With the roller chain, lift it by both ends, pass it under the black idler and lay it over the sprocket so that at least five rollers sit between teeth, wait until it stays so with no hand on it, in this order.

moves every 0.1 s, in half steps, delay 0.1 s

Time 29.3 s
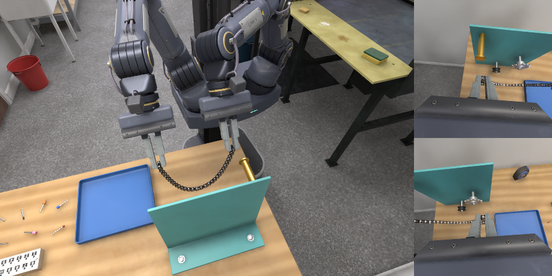C551 R468610327515582444403500474009e449551436 L511610338515582445403500474009e545565436

hold
L502498504
hold
hold
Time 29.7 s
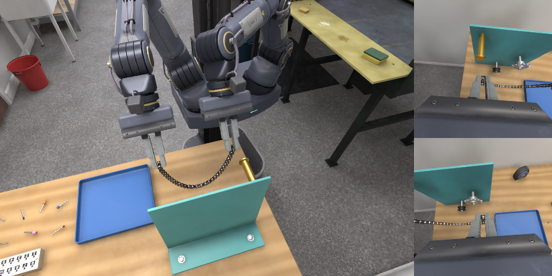C551 R468610327515582444403500474009e449551436 L511610338515582445403500474009e545564437

L502498504
hold
hold
hold
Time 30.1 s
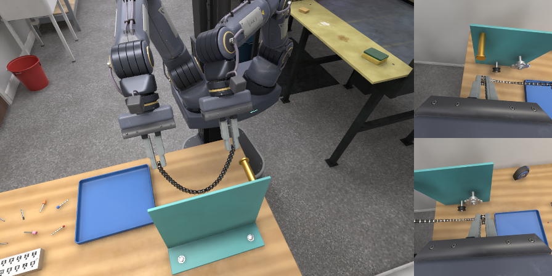C551 R468610327515582444403500474009e449551436 L511610338515582445403500474009e545564437

hold
hold
hold
hold
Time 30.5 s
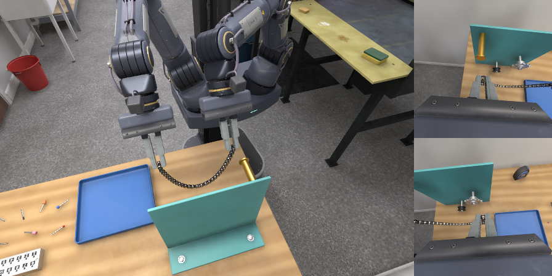C551 R468610327515582444403500474009e449551436 L511610338515582445403500474009e545564437

hold
hold
hold
hold
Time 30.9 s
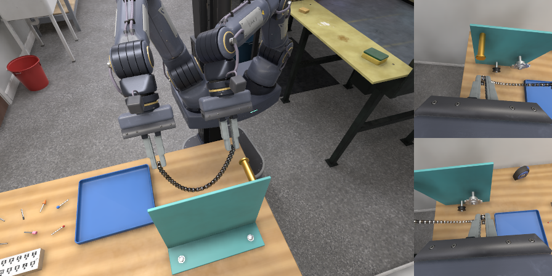C551 R468610327515582444403500474009e449551436 L511610338515582445403500474009e545564437

hold
hold
hold
hold
